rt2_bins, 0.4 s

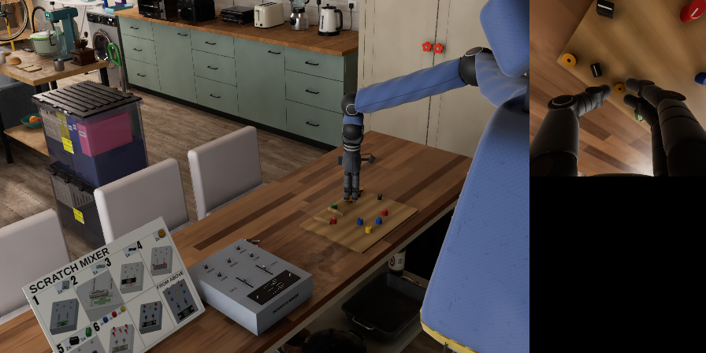R 826 -544 44, 1 1 -100, -62 78 0, 22, tips 0 -23 177, 15 21 178, -15 21 178. Base. Camera -265 1044 1087, 62 -64 -45, -73 -68 -5

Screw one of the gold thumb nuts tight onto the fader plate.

0 128 128 122 128 128 128 219 128 128 128 128 128 128 128 128 128 128 128 128
